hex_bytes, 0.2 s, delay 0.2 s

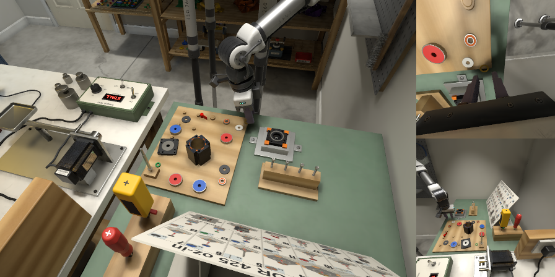R 95 568 541, 24 97 -3, 15 0 99, 29. Base. Camera 612, -5 78 62, 100 7 0

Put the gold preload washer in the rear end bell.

81C80785C7FD7F4822BD1800800800
